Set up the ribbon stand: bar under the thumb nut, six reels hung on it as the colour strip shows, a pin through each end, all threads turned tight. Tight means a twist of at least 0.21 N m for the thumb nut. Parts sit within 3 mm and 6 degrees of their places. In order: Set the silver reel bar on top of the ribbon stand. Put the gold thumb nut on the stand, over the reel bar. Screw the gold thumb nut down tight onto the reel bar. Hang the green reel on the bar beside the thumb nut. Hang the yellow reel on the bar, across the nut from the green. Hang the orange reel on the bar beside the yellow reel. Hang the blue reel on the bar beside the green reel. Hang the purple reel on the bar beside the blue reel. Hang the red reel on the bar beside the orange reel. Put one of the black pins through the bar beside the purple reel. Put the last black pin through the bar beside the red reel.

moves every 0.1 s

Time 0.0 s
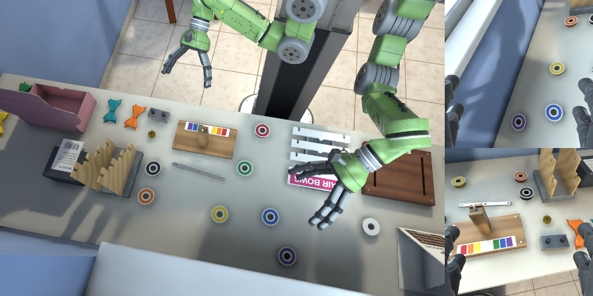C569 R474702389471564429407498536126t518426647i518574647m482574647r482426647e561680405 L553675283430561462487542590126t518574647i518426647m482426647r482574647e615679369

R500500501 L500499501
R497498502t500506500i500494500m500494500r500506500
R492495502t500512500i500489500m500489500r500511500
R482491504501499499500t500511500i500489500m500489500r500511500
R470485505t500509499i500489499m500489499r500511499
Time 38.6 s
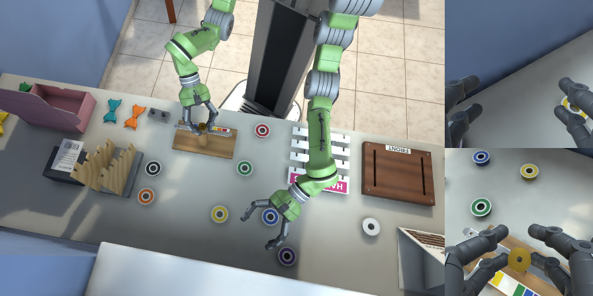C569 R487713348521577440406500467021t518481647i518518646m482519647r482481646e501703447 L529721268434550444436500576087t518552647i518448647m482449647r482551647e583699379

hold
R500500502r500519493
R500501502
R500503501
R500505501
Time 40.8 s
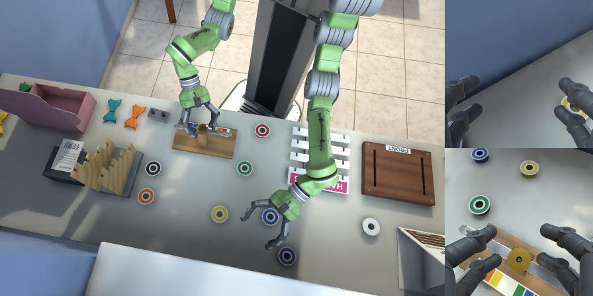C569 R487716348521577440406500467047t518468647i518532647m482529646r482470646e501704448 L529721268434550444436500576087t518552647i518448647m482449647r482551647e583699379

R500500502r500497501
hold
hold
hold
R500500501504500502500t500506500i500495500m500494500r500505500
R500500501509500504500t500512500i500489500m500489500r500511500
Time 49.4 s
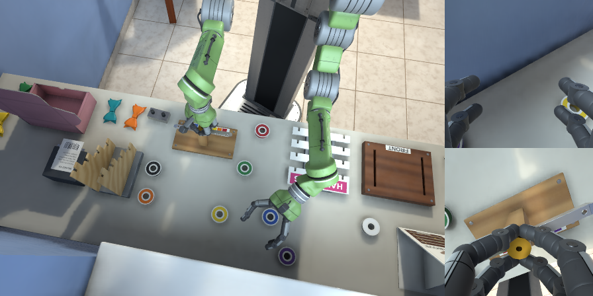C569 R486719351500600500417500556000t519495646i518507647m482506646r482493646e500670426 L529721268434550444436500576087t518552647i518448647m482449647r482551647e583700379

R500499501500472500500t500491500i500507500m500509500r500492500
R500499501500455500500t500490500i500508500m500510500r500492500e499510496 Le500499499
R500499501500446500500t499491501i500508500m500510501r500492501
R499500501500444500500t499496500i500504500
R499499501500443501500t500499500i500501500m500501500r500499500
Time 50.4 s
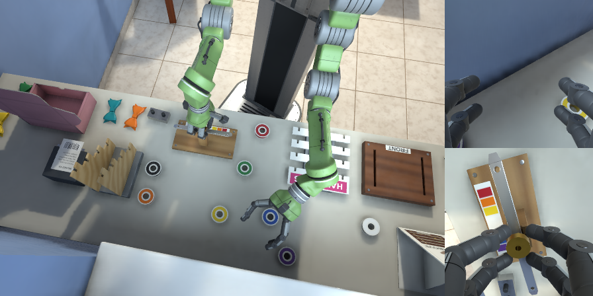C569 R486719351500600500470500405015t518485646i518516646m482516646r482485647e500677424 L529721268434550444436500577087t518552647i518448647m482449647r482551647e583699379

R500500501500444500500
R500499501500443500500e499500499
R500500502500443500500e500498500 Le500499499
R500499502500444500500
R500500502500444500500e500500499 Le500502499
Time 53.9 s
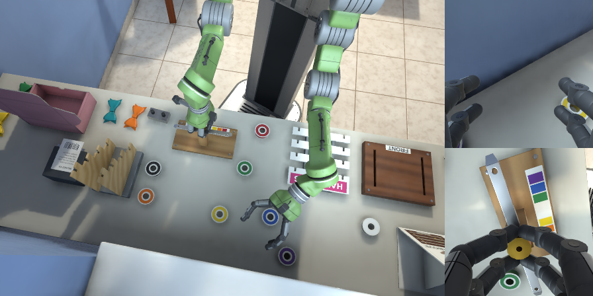C569 R486719351500600500544500590000t519493646i518507645m482508646r482494645e500674425 L529721268434550444436500576087t518552647i518448647m482449647r482551647e583699379

R500498501499555500500i500490495m500488495r500511495
R500498501500555500500r500511495e500495501
R500499501500556500500i500489495e500499499
R500499501500556500500e500501499
R500498501500556500500e500500500
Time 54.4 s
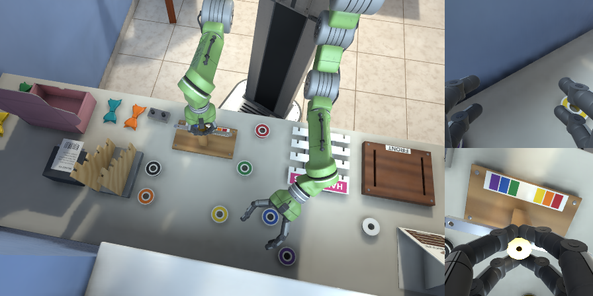C569 R486719351500600500600500502000t519494646i518506645m482507646r482494645e500672426 L529721268434550444436500576087t518552647i518448647m482449647r482551647e583700379

R500499501500555500500e500500499
R500499501500555500500e500500499
R500498501500556500500e500500499
R500498501500556500500e500499499
R500499501500556500500r500512495e500499499
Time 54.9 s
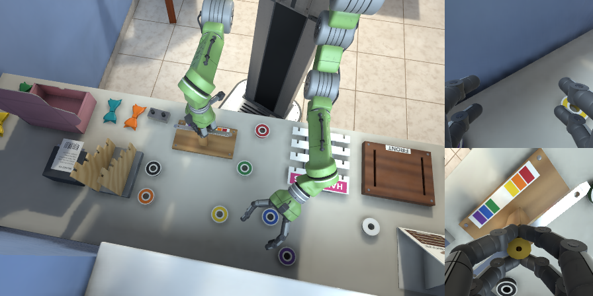C569 R486719351500600500564500423000t519494646i518506645m482507646r482494645e500672425 L529721268434550444436500576087t518552647i518448647m482449647r482551647e583700379

R500499501499556500500e499500500
R500498501499555500500t499508496e499500499
R500499501500555500500m500488494e499500499
R500499501500556500500e499499498
R500499501500556500500e499500499
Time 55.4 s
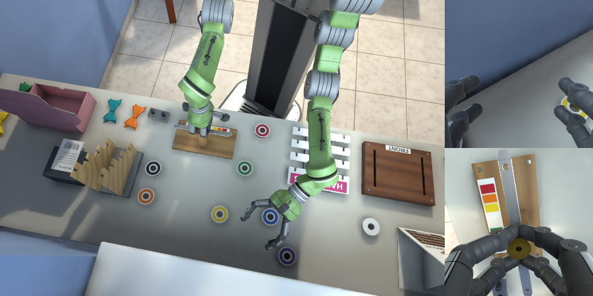C569 R486719351500600500461500408000t519494646i518506645m482507646r482494646e500672425 L529721268434550444436500576087t518552647i518448647m482449647r482551647e583700379

R500499501499556500500e499501500
R500498501499556500500e499500499
R500498501500556500500e499499500
R500499501500555500500e499499499
R500499501499555500500e499499499
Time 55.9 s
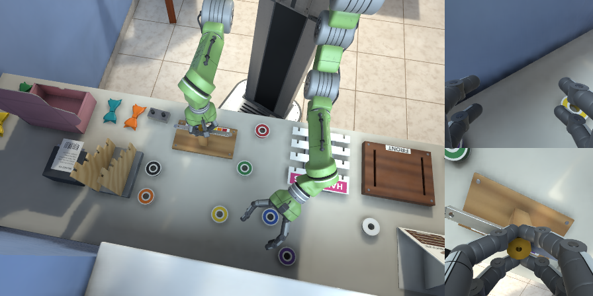C569 R486719351500600500404500473000t519494646i518506645m482507646r482494646e500672425 L529721268434550444436500576087t518552647i518448647m482449647r482551647e583699379

R500498501499556500500e499500499
R499499501500556500500
R499499501500552500500
R500498501500534500500e500495500
hold
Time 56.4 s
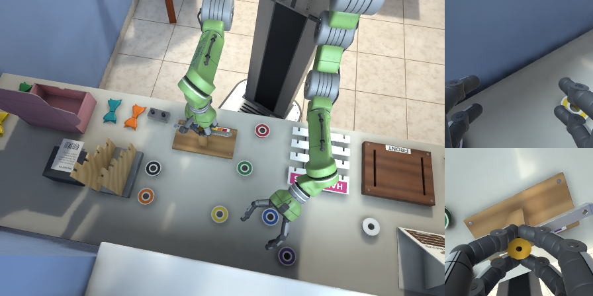C569 R486719351500600500418500557000t519494646i518506645m482507646r482495646e500670426 L529721268434550444436500576087t518552647i518448647m482449647r482551647e583700379

hold
hold
R500499501499496500500
R499499501500489500500t500504497i500494497m500492496r500506496
R499498501500472500500t500497500i500503500m500501499r500497499
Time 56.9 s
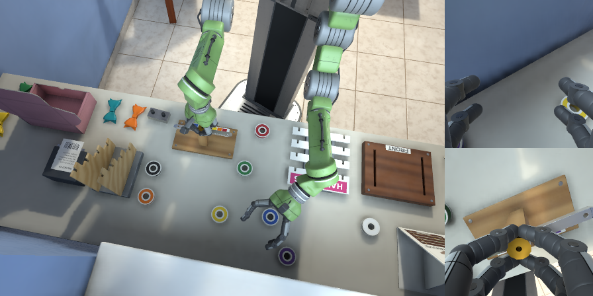C569 R486719351500600500413500549000t519493645i518506645m482507646r482493646e500670426 L529721268434550444436500576087t518552647i518448647m482449647r482551647e583700379

R500499501500455500500t500492501i500508501m500507501r500491501
R500499501500445500500t499491501i500509501m500509501r500491501
R500499501500443500500t499492501i500508501m500509501r500493501
R500500501500443500500t500497500i500504500r500497500
R500500502500444500500i500501500m500501500
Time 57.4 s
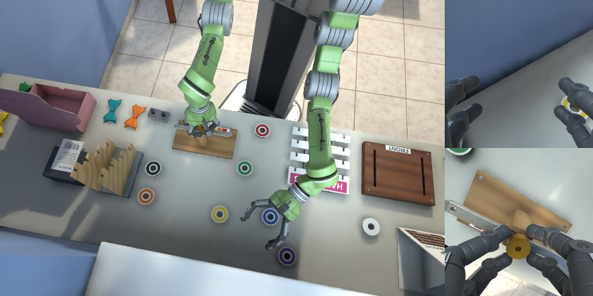C569 R486719351500600500410500456016t518484647i518516646m482517646r482484647e500674425 L529721268434550444436500576087t518552647i518448647m482449647r482551647e583700379

R500500502500444500500t500501500i500499500r500501500
R500500502500444500500
R500500501500444500500
R500500501500444500500e499502498
R500499501500444500500
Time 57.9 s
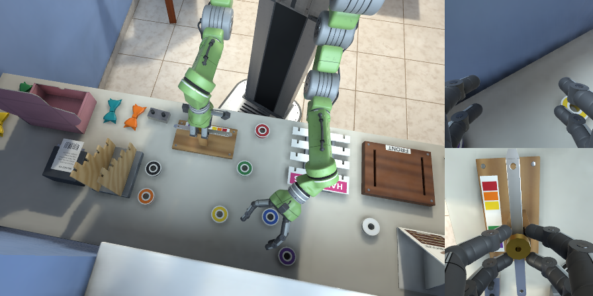C569 R486719351500600500489500401015t518485647i518515646m482516646r482485647e500678424 L529721268434550444436500576087t518552647i518448647m482449647r482551647e583700379

R499499502500443500500e499500498
R499500502500443500500e499500498
R500499501500444500500e500498498
R500499501500444500500e500499498
R500499501500444500500e500500498
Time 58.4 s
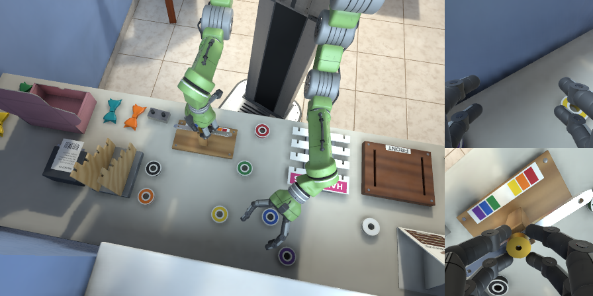C569 R486719351500600500579500438015t518485647i518515646m482516646r482485647e500678424 L529721268434550444436500577087t518552647i518448647m482449647r482551647e583699379

R500500501500444500500e500500499
R500500501500444500500e500499499
R500499502500443500500e500499499
R500499502500443500500
R500499501499444500500e500501500 Le500501499
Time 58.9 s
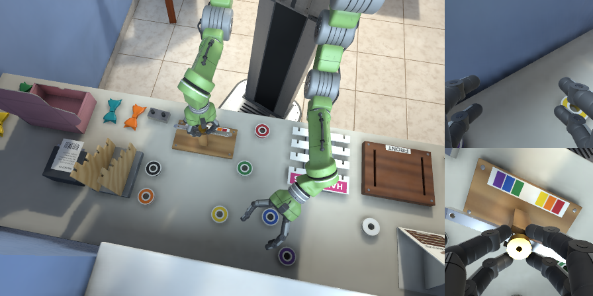C569 R486719351500600500594500534015t518485647i518515646m482516646r482485647e500678424 L529721268434550444436500576087t518552647i518448647m482449647r482551647e583699379

R500500501499444500500e500500499
R500500502500444500500e500500499
R500499501500443501500e500501498
R500499501500443500500e500499498
R500500501500444500500e500499499
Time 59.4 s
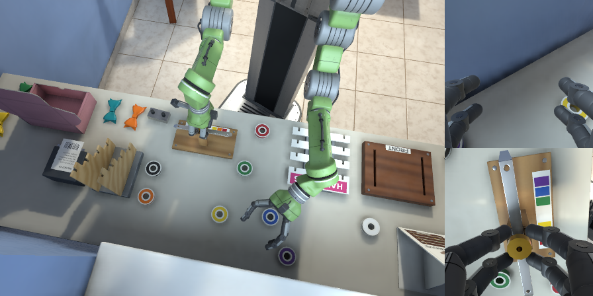C569 R486719351500600501520499598015t518485647i518515646m482516646r482485647e500678424 L529721268434550444436500576087t518552647i518448647m482449647r482551647e583700379

R500499501499444500500
R500499502499444500500
R500499502500444500500
R500500501500447500500
R500500501500466500500
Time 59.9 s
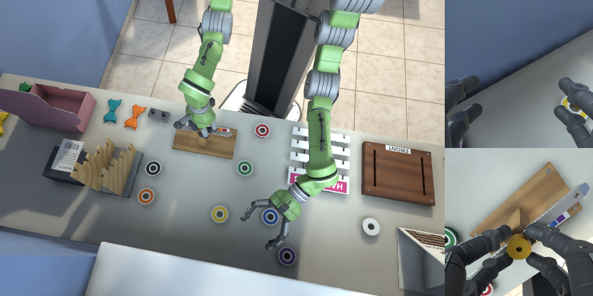C569 R486719351500600500431500573015t518485647i518515646m482516646r482485647e500681423 L529721268434550444436500576087t518552647i518448647m482449647r482551647e583699379

R500499501500487500500
hold
R500500502
Rt500503500i500498500m500498500r500503500
R500500501500502500500t500505500i500496500m500496500r500505500
R500499501500505500500t500505500i500496500m500496500r500505500
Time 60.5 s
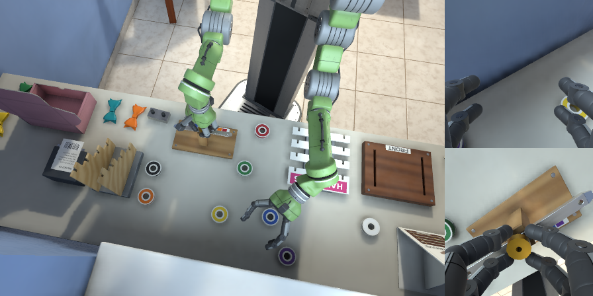C569 R486719351500600500429500570011t518487647i518514646m482514646r482487647e500682423 L529721268434550444436500576087t518552647i518448647m482449647r482551647e583699379

R500499501500510500500t500505500i500495500m500495500r500505500
R500499502500517500500t500505500i500495500m500495500r500505500
R499499502500531500500t500505500i500495500m500495500r500506500
R500500501500546500500t500505500i500495500m500495500r500500499
R500500501499554500500t500502499i500499499m500498499r500503499
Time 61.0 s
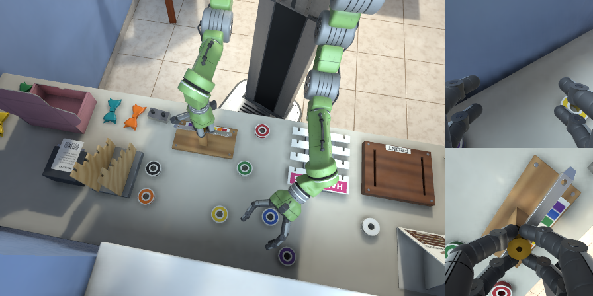C569 R486719351500600500466500594000t518493647i518508647m482510647r482492647e500679423 L529721268434550444436500576087t518552647i518448647m482449647r482551647e583699379

R500500502499555500500t500505497i500494497m500492496r500507496
R500500502500555500500t500508496i500489495m500488494r500513495
R500499501500556500500t500510495i500487494m500486493r500514493
R500499501500556500500m500487494
R500499501500555500500
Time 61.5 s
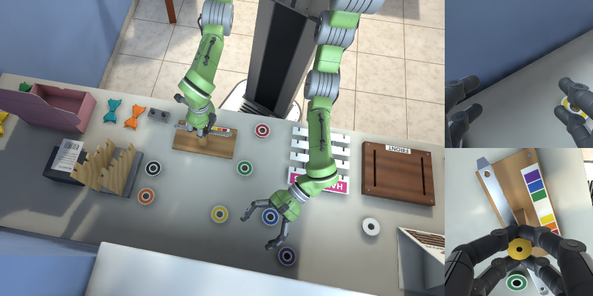C569 R486720351500600500561500579000t519494646i518506646m482507646r482495646e500674425 L529721268434550444436500576087t518552647i518448647m482449647r482551647e583699379

R500498501500555500500e500495500
R500498501499556500500r500512495e500500499
R500499501499556500500
R500498501500555500500e499499499 Le500499499
R500498501500555500500e499501498
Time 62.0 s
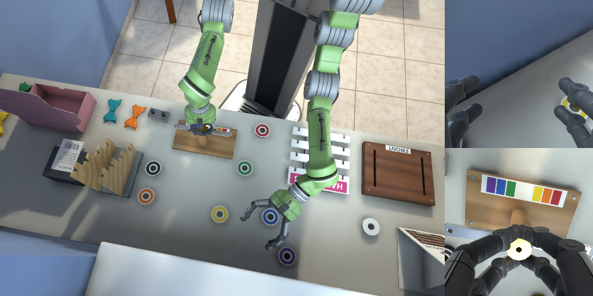C569 R486720351500600500600500492000t519497645i518504645m482507646r482495646e500672426 L529721268434550444436500576087t518552647i518448647m482449647r482551647e583700379

R500499501500556500500e499501498
R500498501499556500500e499499500
R499498501499556500500e499499499
R499498501500555499500e499499499
R499498501500555499500e499500498
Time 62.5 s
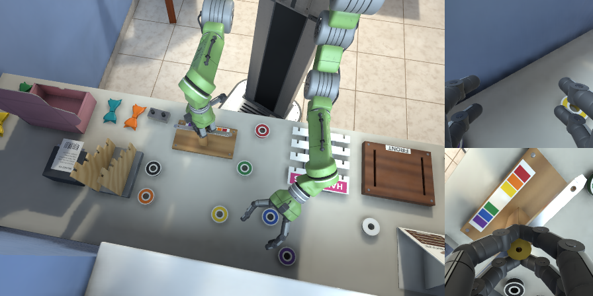C569 R486720351500600500547500412000t519497645i518504645m482507646r482495646e500672426 L529721268434550444436500576087t518552647i518448647m482449647r482551647e583700379

R500499501500556500500e499499498
R500498501500556500500e500499500
R499498501500556500500e499499500
R499499501499556500500e499499499
R500499501499556500500e500500499
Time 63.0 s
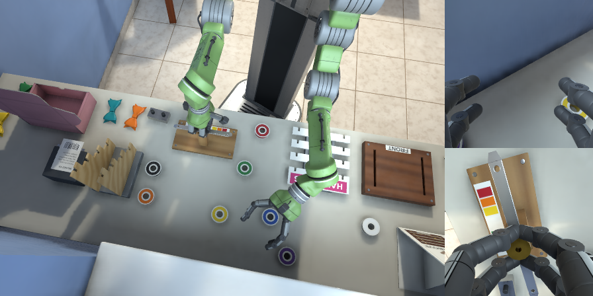C569 R486720351500600500452500413000t519497645i518503645m482507646r482495646e500672426 L529721268434550444436500576087t518552647i518448647m482449647r482551647e583699379

R500498501500555500500e499500500
R500498501500555500500e499500498
R500499501500556500500e499500500
R500498501499556500500e500500500
R500498501499556500500e499500500
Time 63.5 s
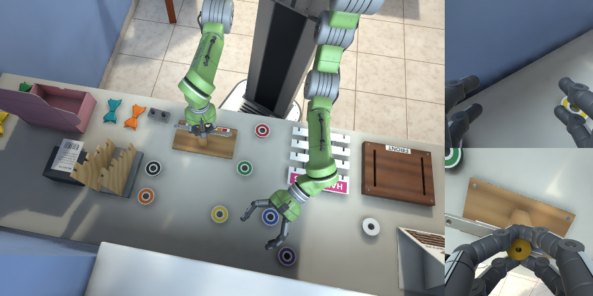C569 R486720351500600500400500493000t519497645i518504645m482507646r482495646e500672425 L529721268434550444436500577087t518552647i518448647m482449647r482551647e583700379

R500499501499556500500r500512494
R500499501500552500500
R500498501500533500500
R499498501500513500500
hold
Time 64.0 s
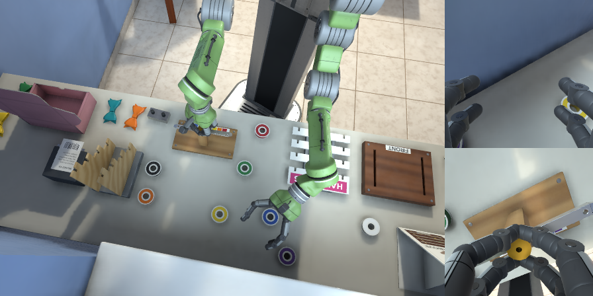C569 R486720351500600500419500559000t519497645i518504645m482506645r482497645e500669426 L529721268434550444436500576087t518552647i518448647m482449647r482551647e583700379

hold
R500498501499496500500
R500498501499489500500t499501499i500496498m500494498r500505497
R500498501500471500500t499493501i500505500m500503500r500496500e499508497 Le500499499
R500498501500454500500t499488502i500511502m500509502r500490501
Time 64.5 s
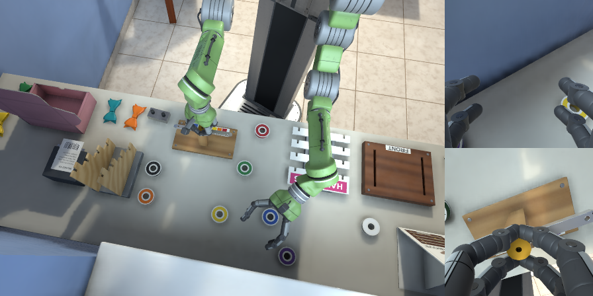C569 R486720351500600500413500550000t519497645i518504645m482506645r482495646e500671426 L529721268434550444436500576087t518552647i518448647m482449647r482551647e583699379

R500498501500445500500t499488502i500511502m500510502r500489501
R499498501500444501500t499490502i500511502m500511502r500490501
R499500501500444500500t500496501i500505501
R500501501500443500500t500499500i500501500m500502500r500499500
R500500502500443500500t500501500m500499500
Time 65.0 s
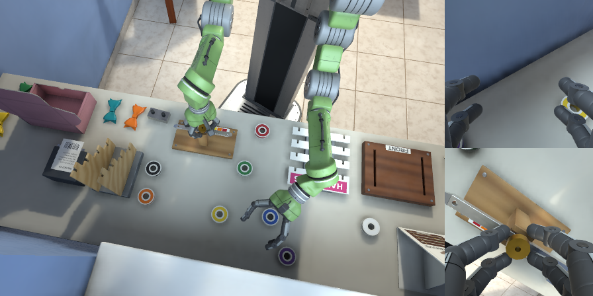C569 R486719351500600500415500447017t518483647i518517647m482517647r482483647e500675425 L529721268434550444436500576087t518552647i518448647m482449647r482551647e583699379

R500499502500444500500
R500499502500444500500
R500500501500444500500i500499500e500502498
R500500501500444500500
R500499501500444500500e500500498
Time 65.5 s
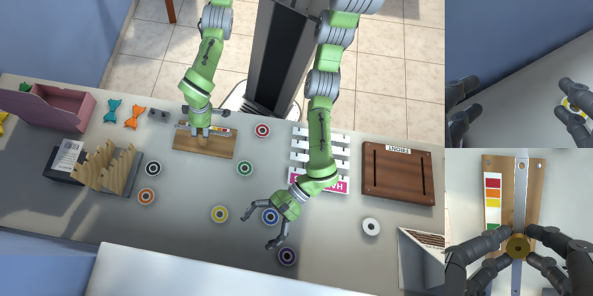C569 R486719351500600500500500400015t518484647i518516647m482516647r482484647e500678424 L529721268434550444436500577087t518552647i518448647m482449647r482551647e583699379

R500500502500444500500e500498499 Le500500499
R500499501500443500500
R500499501500443500500e500499499 Le500501499
R500499501500444501500
R500500502500444501500e500498500 Le500501499
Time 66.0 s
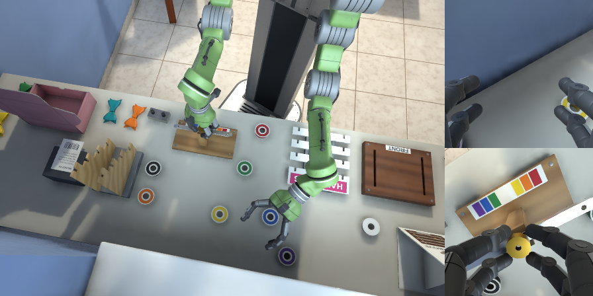C569 R486719351500600500579500439015t518484647i518515647m482516647r482484647e500678424 L529721268434550444436500576087t518552647i518448647m482449647r482551647e583699379

R500499501500444500500
R499499502500443500500e499500499 Le500501499
R499499501500443500500e499500499 Le500502499
R500500502500444500500e500500499
R500499501500444500500e500501498
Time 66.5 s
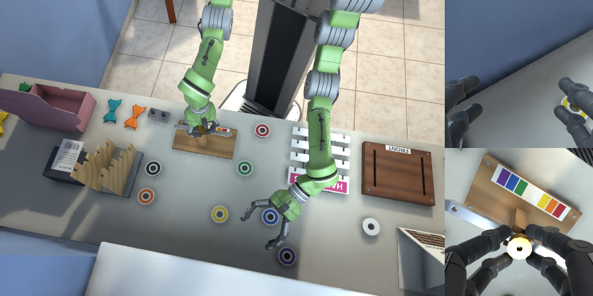C569 R486719351500600500590500543015t518484647i518515647m482516647r482484647e500678424 L529721268434550444436500576087t518552647i518448647m482449647r482551647e583700379

R500499501500444500500e500501498
R500499501500444500500e500499499
R500499502500443500500e500499500
R500499502499443500500
R500499501499444500500
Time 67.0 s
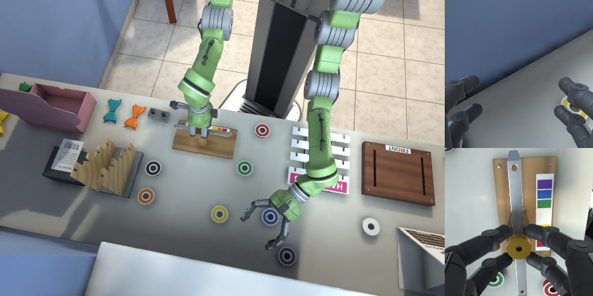C569 R486719351500600500511500599015t518484647i518515647m482516647r482484647e500679424 L529721268434550444436500576087t518552647i518448647m482449647r482551647e583700379

R500499501500444500500
R500500501500444500500
R500500501500447500500
R500499501500466500500
hold
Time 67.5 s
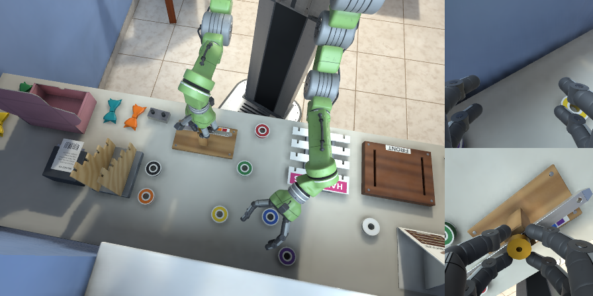C569 R486719351500600500429500571015t518484647i518515647m482516647r482484647e499683422 L529721268434550444436500576087t518552647i518448647m482449647r482551647e583700379

R500499502500498500500
hold
Rt500504500i500497500m500496500r500503500
R500500501500502500500t500506500i500494500m500494500r500505500
R500500501500505500500t500506500m500494500r500505500
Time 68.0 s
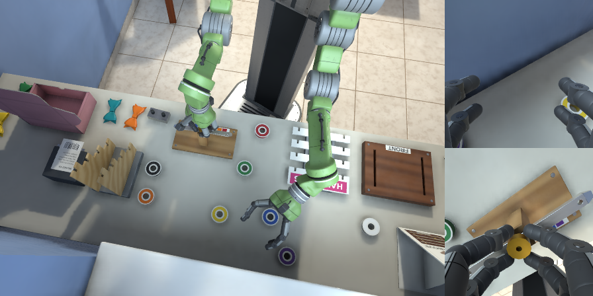C569 R486719351500600500429500570010t518487647i518513647m482513647r482486647e499683422 L529721268434550444436500576087t518552647i518448647m482449647r482551647e583700379

R500500501500510500500t500506500i500494500m500494500r500505500
R500499502500517500500t500506500i500494500m500498499r500505500
R500499502500532500500i500494500m500499499r500501500
R500500501499546500500t500504498i500495498m500493497r500505498
R500500501499554500500t500507496i500491495m500488495r500509496
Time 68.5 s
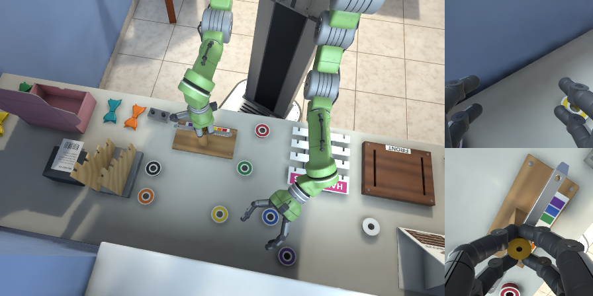C569 R486719351500600500476500597000t518493647i518507647m482510647r482492646e500680423 L529721268434550444436500577087t518552647i518448647m482449647r482551647e583700379

R500499501500555500500t500508495i500490494m500486494r500510495
R500499501500555500500i500489494m500486494r500511495
R500499501500555500500t500508496i500489494r500511495
R500498501500556500500t500509496i500488494m500487494r500511495
R500498501500556500500
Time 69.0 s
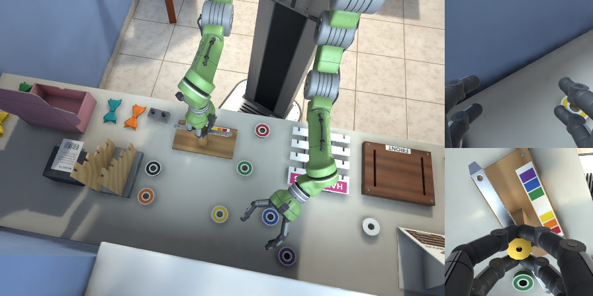C569 R486720351500600500569500573000t519494646i518506646m482507646r482493646e500675425 L529721268434550444436500576087t518552647i518448647m482449647r482551647e583700379

R500498501499556500500m500487494
R500498501499555500500e500496500
R500498501500555500500e500502499 Le500498499
R500498501500555500500
R500499501500556500500e500498499
